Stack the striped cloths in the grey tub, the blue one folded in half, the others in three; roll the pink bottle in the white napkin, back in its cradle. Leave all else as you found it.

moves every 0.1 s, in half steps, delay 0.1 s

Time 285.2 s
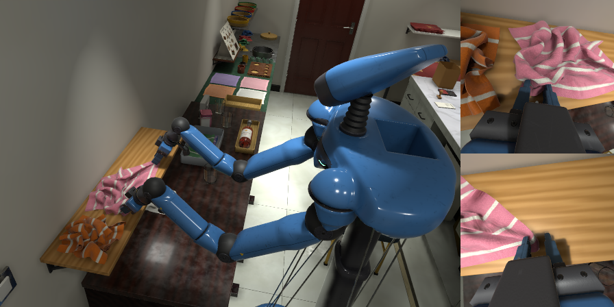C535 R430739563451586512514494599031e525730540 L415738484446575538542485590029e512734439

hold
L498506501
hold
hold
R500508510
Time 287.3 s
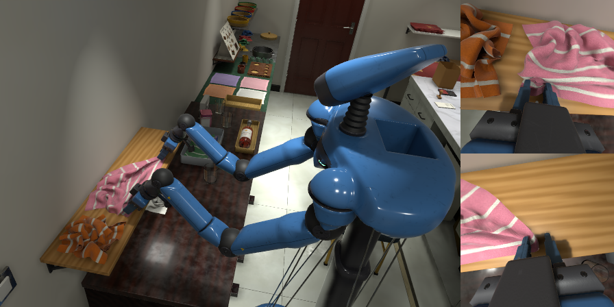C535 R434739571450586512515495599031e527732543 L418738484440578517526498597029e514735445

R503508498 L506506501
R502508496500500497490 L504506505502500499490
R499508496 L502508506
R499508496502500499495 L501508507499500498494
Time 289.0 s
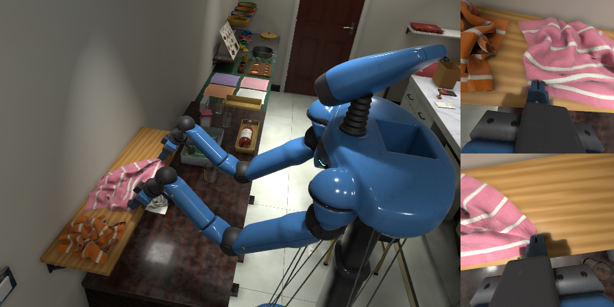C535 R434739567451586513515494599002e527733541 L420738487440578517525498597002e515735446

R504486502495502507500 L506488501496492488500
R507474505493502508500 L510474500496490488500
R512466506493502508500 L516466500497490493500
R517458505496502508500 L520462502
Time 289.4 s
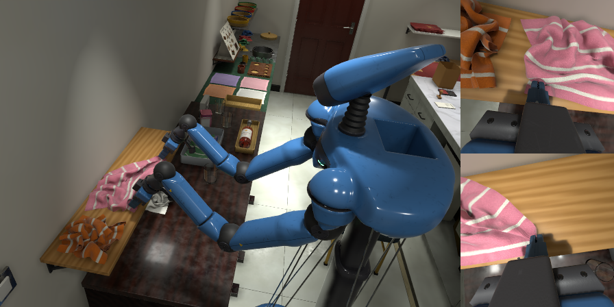C535 R435735567447584510517499599002e528734543 L421735487445583511519499598002e512730449

R520456502498500507500 L521456504
R522454505501500504500 L522454503500500503500
R523456507501500504500 L524456504501500504500
R527462509501500504500 L526460507501500504500
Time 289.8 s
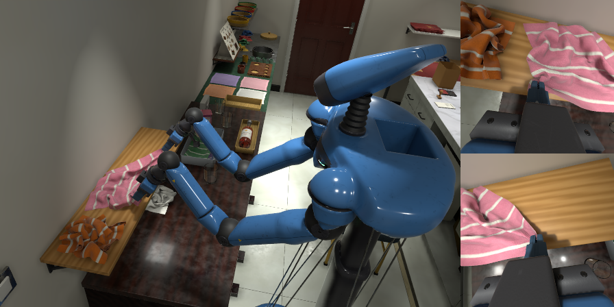C535 R440725568443582510517500599002e528733545 L426726487444582510518500598002e512729452

R533468509501500504500 L532466508502500506500
R540476509501500507500 L540474509502500509500
R549482510502500509500 L547482511500500510500
R557484513503500510500 L556486512500500510500
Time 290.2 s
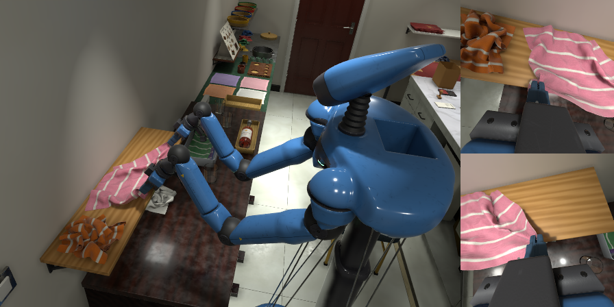C535 R446720570440579510517500599002e530734546 L432719489440579511518499598002e514730453

R561488515502500512500 L561488513502500512500
R560492514500500510500 L560492511503500510500
R556496512501500507500 L556496512502500509500
R550500511502500506500 L550502511501498507500
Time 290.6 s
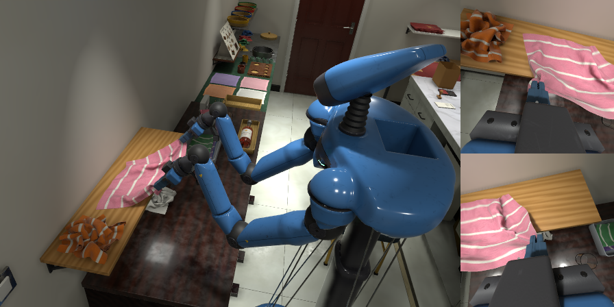C535 R461717574433573512517500599002e540742549 L446717492433573513518499598002e525738456

R546506509501500504500 L546508509
R543514506500500503500 L543512506501500502500
R542518508 L542516508
R539518507500500503500 L539520507500500503500
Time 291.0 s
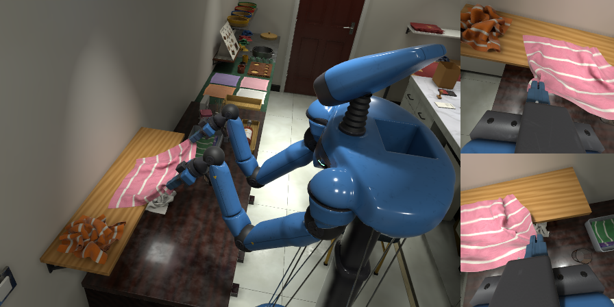C535 R470718576431571512517500599002e545746549 L455718494431571513517499598002e530742456

R535518505 L535520505
R528516503 L528516503
R521512501 L520510502
R511508501500500500500 L511506501500500500500
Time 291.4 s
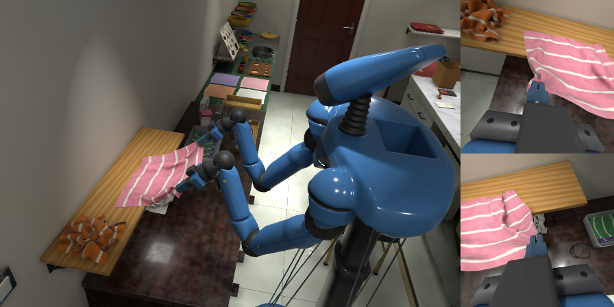C535 R477722577430570512517500599002e552750548 L463722495430570513517500598002e536746455

hold
hold
hold
hold
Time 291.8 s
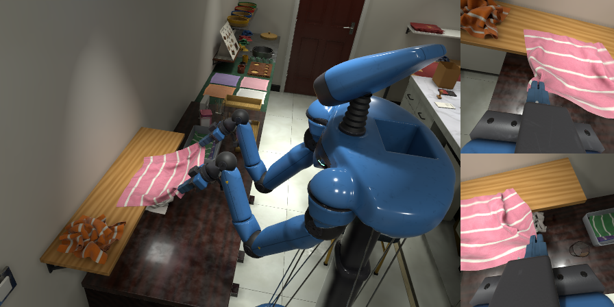C535 R479723577430570512517500599002e554751548 L464723496430570513517500598002e538747455

hold
hold
B496499500
L500500500 B483496500
B468493501
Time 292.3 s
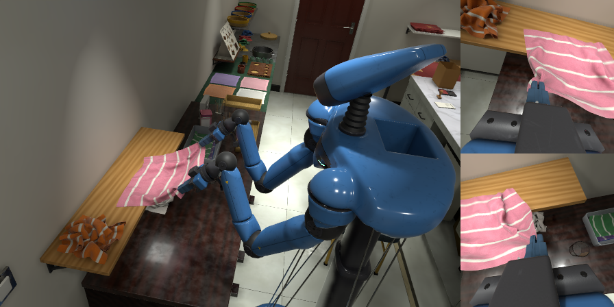C535 R480724577430571512517500599002e557751548 L466724496431571513517500598002e540747455

B458491501
B457491501
B466493500
B482496500
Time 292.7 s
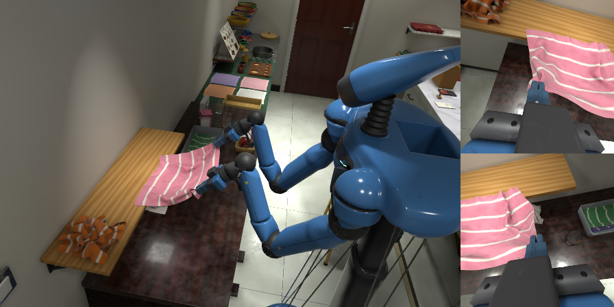C535 R502722578429569512517500599002e574751549 L488722496430570512517500598002e558747456

hold
L469514499500500497500
L474512500
hold
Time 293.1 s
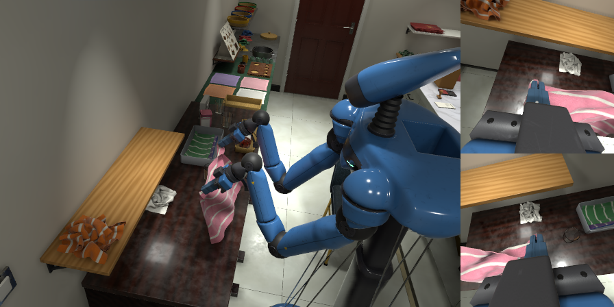C535 R498724578430571512517500599002e575751549 L484724496430571512517500599002e559747456

hold
hold
hold
hold
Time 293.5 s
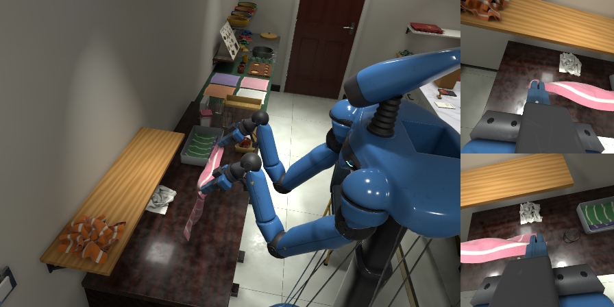C535 R501723578429570512517500599002e575751549 L487722496430570513517500598002e559747456

hold
B500500500
hold
hold
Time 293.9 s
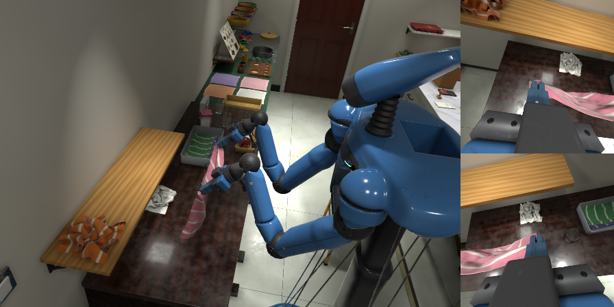C535 R499724578430570512517500599002e575751549 L485724496430571513517500598002e559747456

hold
hold
hold
hold
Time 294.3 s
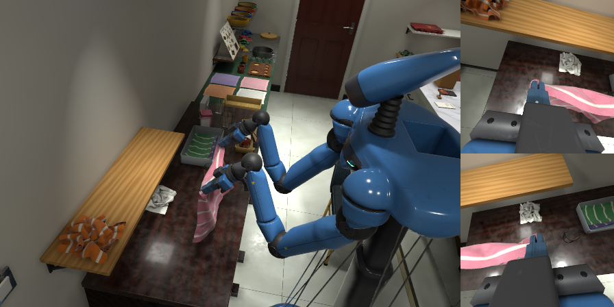C535 R501723578430570512517500599002e575751549 L487723496430570513517500598002e560747456

hold
hold
hold
hold
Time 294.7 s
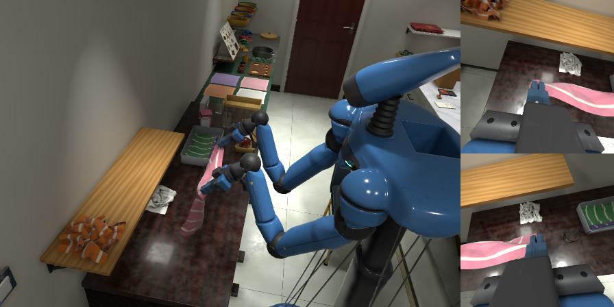C535 R500723578430570512517500599002e575751549 L486723496430570513517500598002e560747456

hold
hold
hold
hold
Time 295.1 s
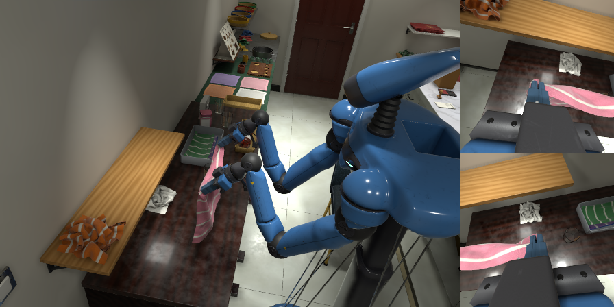C535 R500723578430570512517500599002e575751549 L486723496430570513517500598002e560747456

R488502502 L488502502
R474502503499500498500 L474502503500500497500
R463504504499500496500 L461504503499500496500
R455506508499500496500 L454508503499500496500
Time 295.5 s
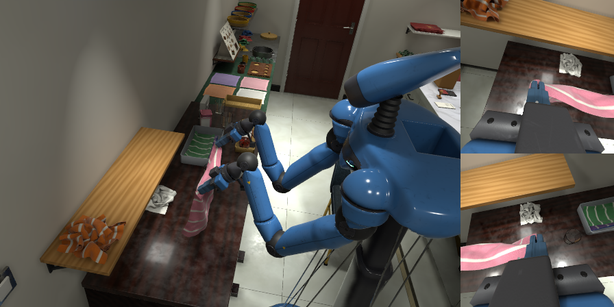C535 R497724578430571512517500599002e574750549 L482723497431571513517499598002e558746456

R449506507499500496500 L448508503499500496500
R445506508499500496500 L447506504499500496500
R444506507499500496500 L444504507499500496500
R442504508500500497500 L441506506499500496500
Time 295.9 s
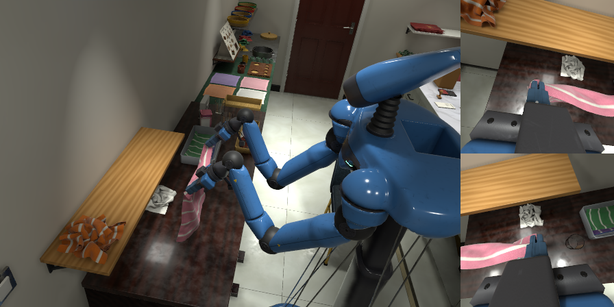C535 R483726580434574511517500599002e566745550 L469725498434574512517500599002e550740456

R442506508499500496500 L441506503499500496500
R442508508499500496500 L441508503499500496500
R442508508499502496500 L443510505499500496500
R445508508499500496500 L445510505501500494500
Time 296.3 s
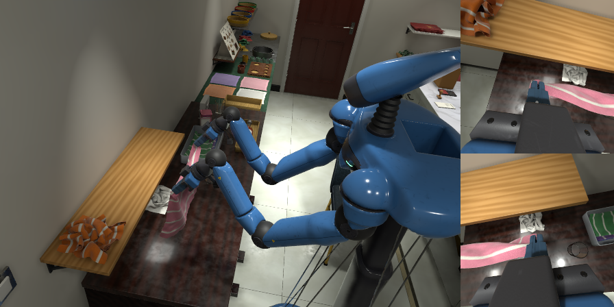C535 R472727582436576511517500599002e560740551 L457727499437577511517500599002e544736457

R451508506499500496500 L450510504
R457510507499500496500 L454510503499500496500
R464512506501500494500 L463510504499500496500
R470512504499500496500 L471512502499500496500
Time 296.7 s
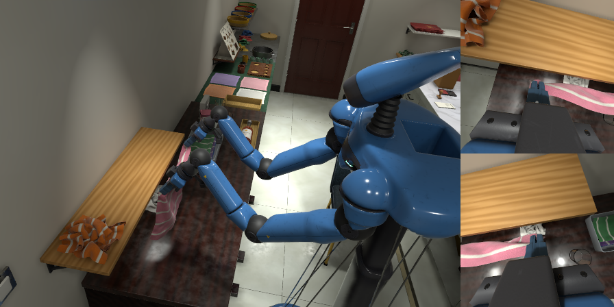C535 R461730583439579510517500599002e553734551 L446730500440579510517500599002e537729457

R478512502499500496500 L480514501499500496500
R488514502499500496500 L488514502499500496500
R496518501499500496500 L496518501499500496500
R503526500499500496500 L502526499499500496500
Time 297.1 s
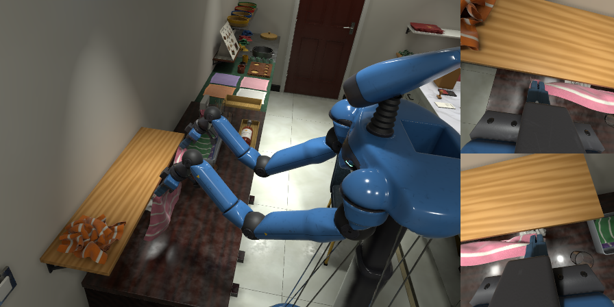C535 R456734584443582510517500599002e550731552 L442734500443582510517500599002e534726457

R504532499499500496500 L504532499499500496500
R507536499499500496500 L507536499
R515538496 L516538498500500497500
R525538496499500498500 L525538496500500497500
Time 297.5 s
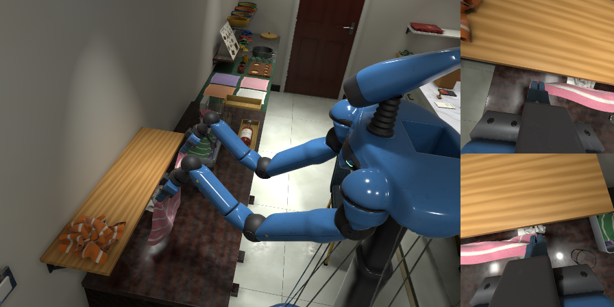C535 R457741584445583510517500599002e552733551 L443741500445583509517500599002e535727456

R533536494500500497500 L533538494500500497500
R541538493500500497500 L541538493
R542540492 L542538492500500497500
R542540492498500497500 L539538492499500496500
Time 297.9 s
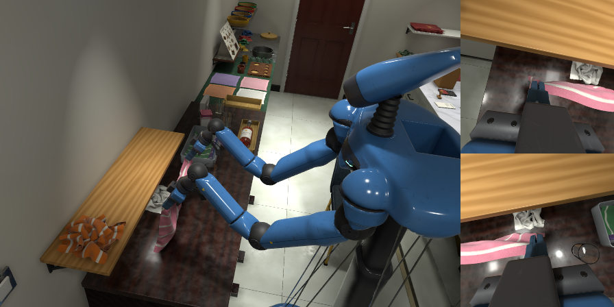C535 R465750582447584510517499599002e558739549 L450750499447584509517500599002e541735454

R541540490499500496500 L539538492
R542540492499500496500 L542540492499500496500
R542538492499500496500 L545540492
R545538492 L545540492499500496500
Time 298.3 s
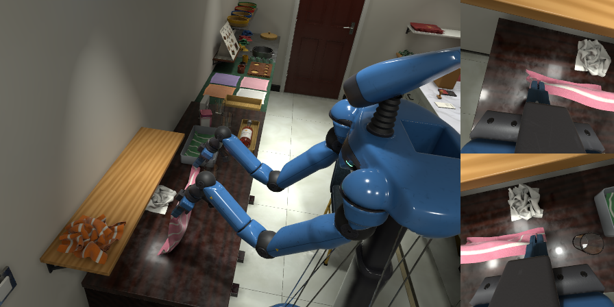C535 R475759580449586509517500599002e568748545 L461760497449586509517500599002e550744450

R545540492499500496500 L545540492
R545542492 L545540492500500497500
R545542492499500496500 L544542491499500496500
R544542491 L544542491
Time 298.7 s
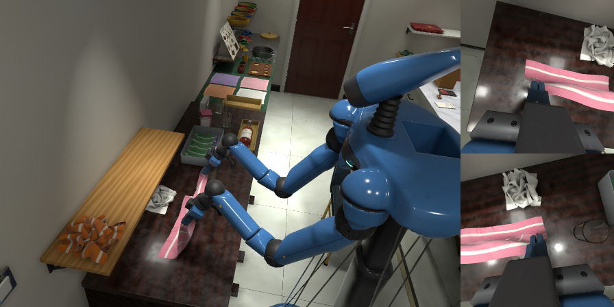C535 R485769579451587509517500599002e577754542 L470769495452587509517500599002e558750446

R544542491499500496500 L545542492499500496500
R545542492 L545544492
R545544492499500496500 L545544492499500496500
R545544492 L547544491
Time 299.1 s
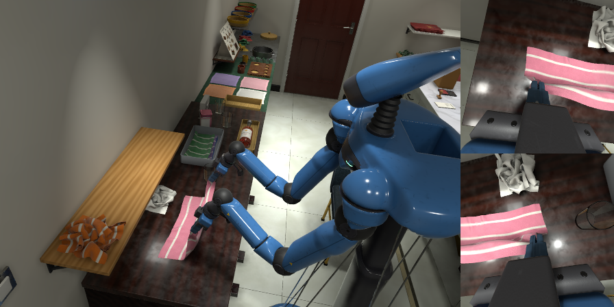C535 R495778577454588508517500599002e587758538 L480779494454588508517500599002e566755442

R545544492499500496500 L544544491500500497500
R547544491 L544544491499500496500
R544544491499500496500 L545544492499500496500
R542544492 L545544492499500496500
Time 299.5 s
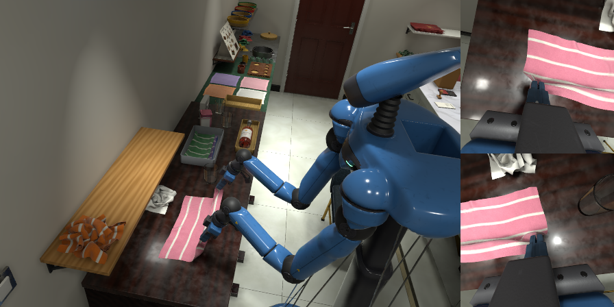C535 R504787575456589508517500599002e594761535 L489787492456590508517500599002e572758438

R543544493499500496500 L544544491499500496500
R547546491498500494500 L545546492499500496500
R547548491498500494500 L545548492499500493500
R544546491499500493500 L544548491499500493500
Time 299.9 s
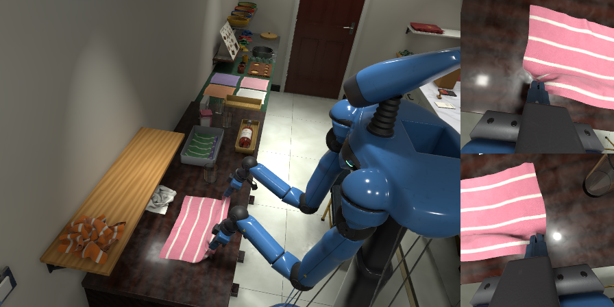C535 R515799574460591507517500599002e605763529 L500799490460591507517500599002e581761432

R539542492499500493500 L539542492499500493500
R533536494499500496500 L533536494498500494500
R527528496499500496500 L527528496499500496500
R520522497499500496500 L523522497499500496500
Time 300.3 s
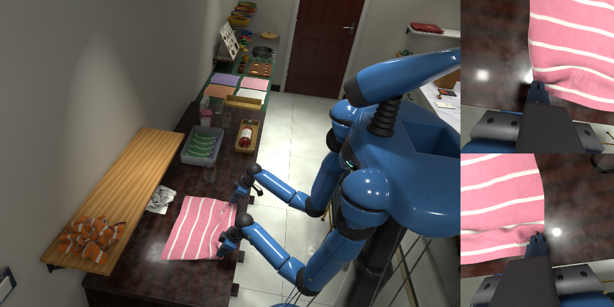C535 R522806572463593506517500599002e610764527 L507806489464593506517500599002e584762429

R516518498499502496500 L517518496499500496500
R516516498 L515516496
R513514497500500497500 L513514497500500497500
R510510497 L512510498500500497500
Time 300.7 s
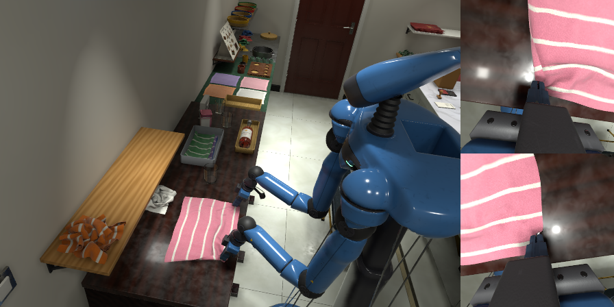C535 R525810572466594506518500598002e612764525 L511810488466594506517500599002e586763428

R506504498499500498500
L502504499
hold
hold
hold
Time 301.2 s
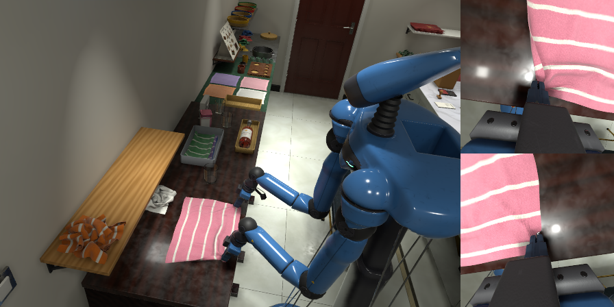C535 R527811571467594506517500598002e613764525 L512811488466594506517500599002e587763427

hold
hold
R497502500
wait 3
R504498502500500500540 L500502497499500498540
R507496505 L502500493
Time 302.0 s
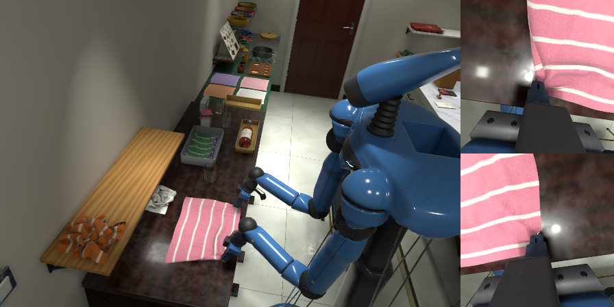C535 R526811571467594506517500598002e613764525 L512811488466594506517500599002e587763427

R505498506 L501500492500500500500
R503498507 L500500490
R505498509 L498500488
R503498510 L498498488
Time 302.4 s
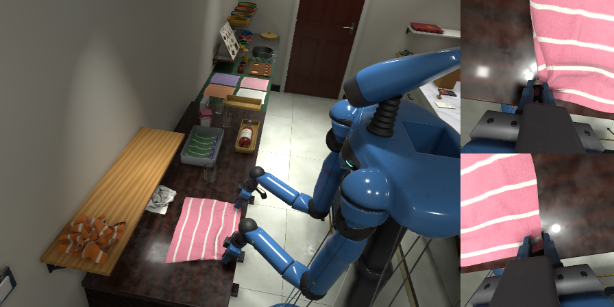C535 R527811573467594506517500598033e613764525 L512811486467594506517500599025e588763426

R503498510 L498498488
R500498510 L500498490
R497490510 L501488492
R496478508 L501478492
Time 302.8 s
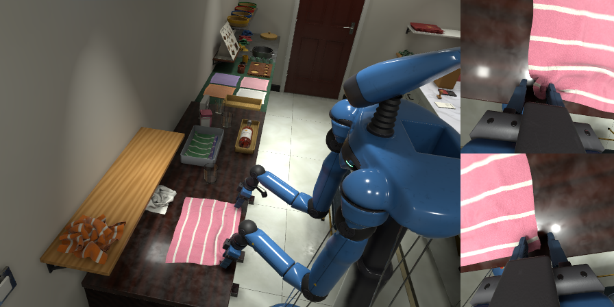C535 R528810575467594506517500598042e612764525 L512811484467594506517500599042e589763425

R496468508 L502470493
R492464506 L505464493
R478460502500500497500 L510460503499500496500
R463460499499500493500 L514460512499500493500
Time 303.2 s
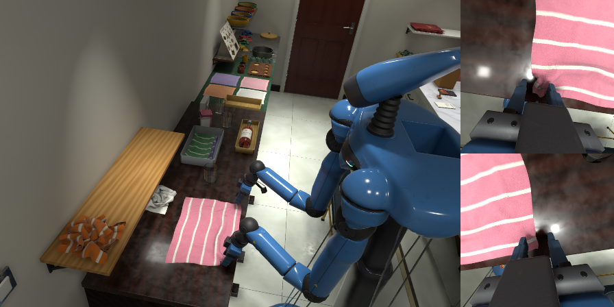C535 R526803577467594506517500598042e608764528 L513804482467594506517500599042e589763425

R442460495497500490500 L521458519498500491500
R426460490496498488500 L527460524497500487500
R423466487497498487500 L528470526496500485500
R426478485497500487500 L528478526496500485500
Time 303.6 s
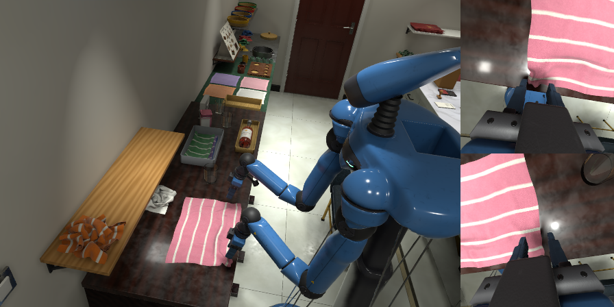C535 R513794575474597504517500599042e592760536 L518795487475597505517500598042e585762430

R437490479496504488500 L527488524497504487500
R443496471497506490500 L526498523496508488500
R449500459497512490500 L524502524496512488500
R450502450495516491500 L526504526497516490500
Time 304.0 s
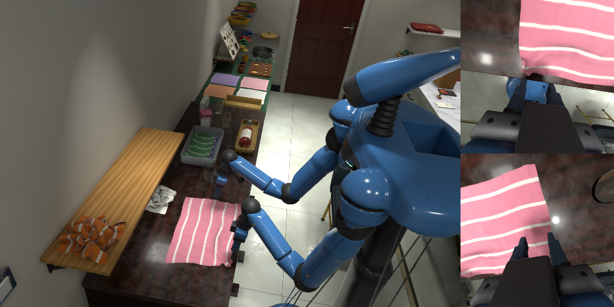C535 R500793571483598503519501598042e581756538 L523793492483599503520501598042e583761433

R452504443495520491500 L524504527497520490500
R454504437495524491500 L523504525497524490500
R459504433495524491500 L522504524497524490500
R463504435497524493500 L522504524497524490500
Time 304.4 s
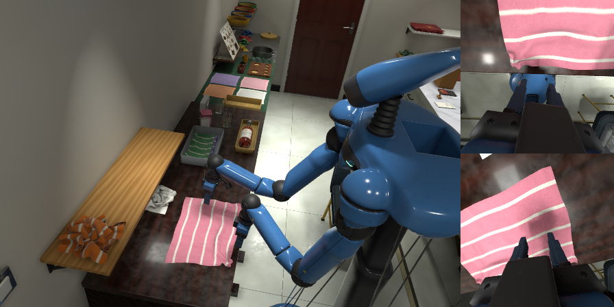C535 R488794556492600501536502593042e568750535 L529794498492600502537501593042e580760438

R467504439497524493500 L519504521497522493500
R472502446497520493500 L518504519498520494500
R476500458498516494500 L515504516498518494500
R482502468499512496500 L509502511498512494500
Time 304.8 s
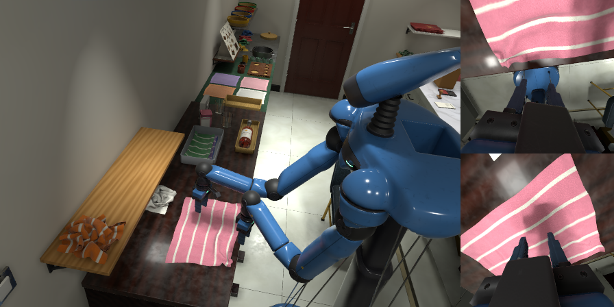C535 R482795545498600500550501587042e562746532 L533795502498600500550501586042e579759441

R491502482499506498500 L505500506500506497500
hold
hold
hold
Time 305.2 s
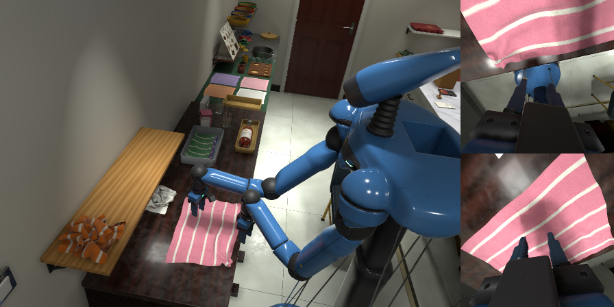C535 R480795540500600500555500584042e559744530 L534795504500600500555500583042e579759442

hold
hold
L499500498
hold
hold
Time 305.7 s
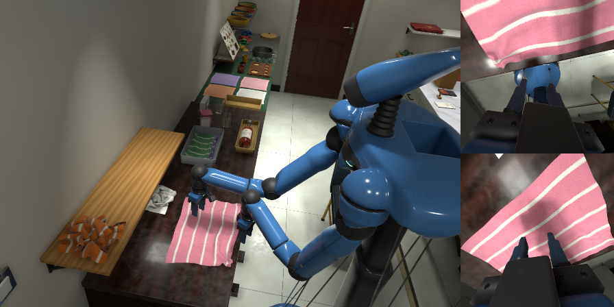C535 R480795540500600500555500584042e559744530 L534795504500600500555500583042e579759442

hold
B500498501
B500493505
B499486512
B499478518
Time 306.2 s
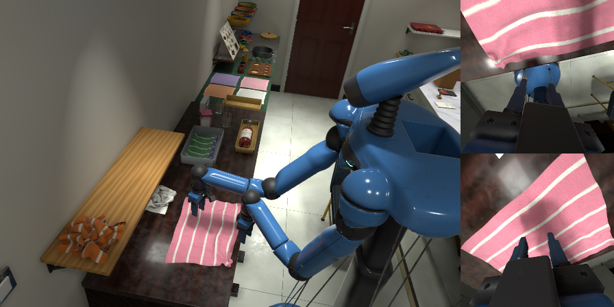C535 R479795540500600500554500584042e559744531 L534795504500600500555500584042e579759443

R501500504 B499470523
B498463528
B498458532
B498454536
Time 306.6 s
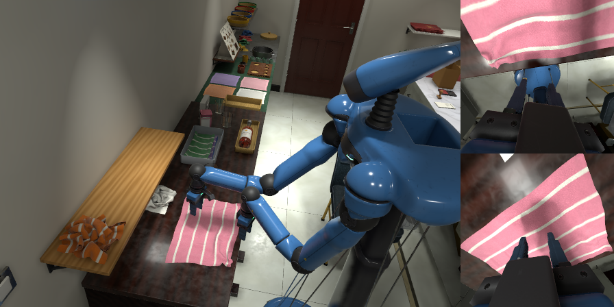C535 R477795543500600500547500588042e556744542 L534795511500600500548500588042e585759455

B499451539
B499448542
B499446543
B499445544
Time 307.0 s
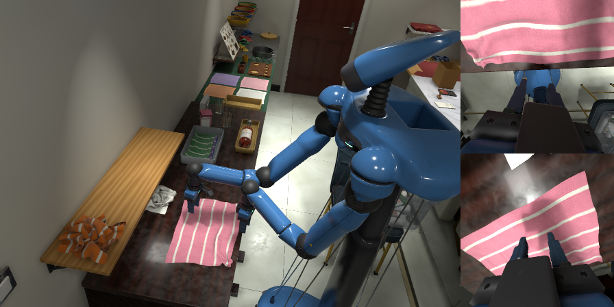C535 R473795545500600500538500593042e553744551 L533795520500600500538500592042e589759468

B499445543
B499445543
B498448541
B498452538
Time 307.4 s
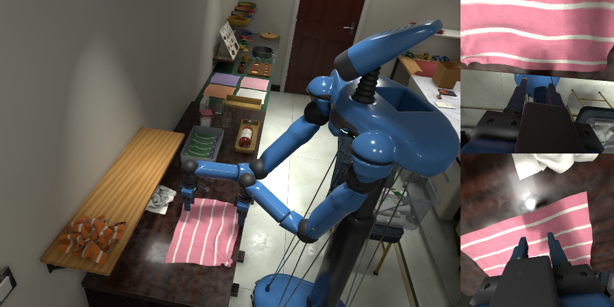C535 R468795549500600500525500597042e546744565 L531795532500600500525500597042e594759488

B499457534
B499462530
B499468526
B499474521
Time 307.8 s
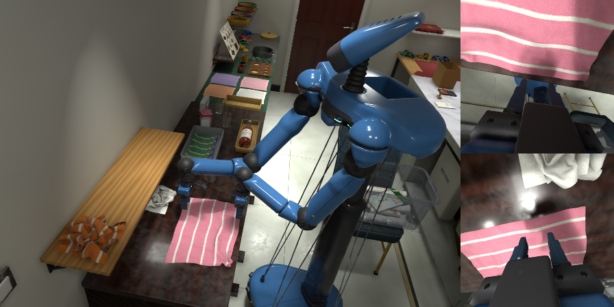C535 R463795551500600500513500599042e538744577 L528795542500600500514500599042e595759506

B499481515
B499489509
hold
hold
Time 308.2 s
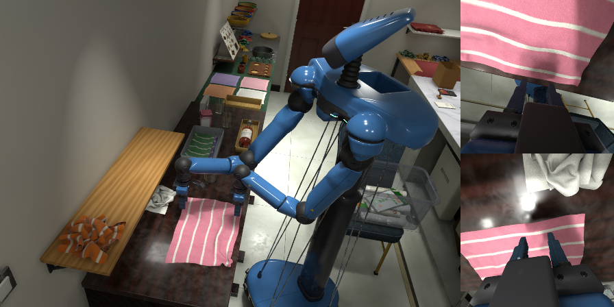C535 R461795552500600499509501600042e536744580 L526795545500600500510500600042e595759511

hold
hold
hold
hold
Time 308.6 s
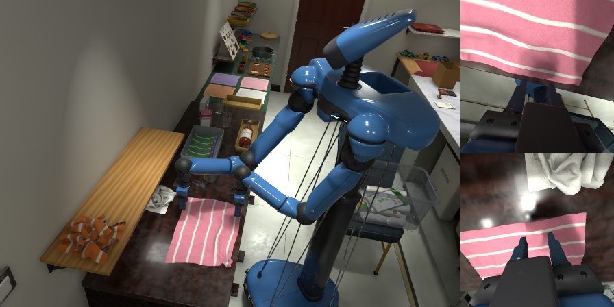C535 R462795550500600500509500600042e536744579 L527795544500600500510500600042e595759510

R501514502 L500514503
R502530499 L500530500
R503540498 L502540499
R502544499 L502544499
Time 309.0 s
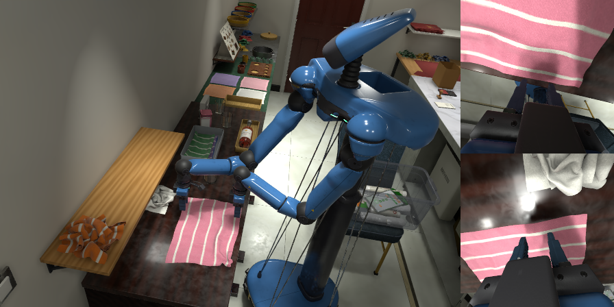C535 R462798551500600500509500600042e536745580 L526798545500600500510500600042e596759510

R502548499 L500548500
R500546500 L500546503
R500538500 L500538503
R503528500 L498528501
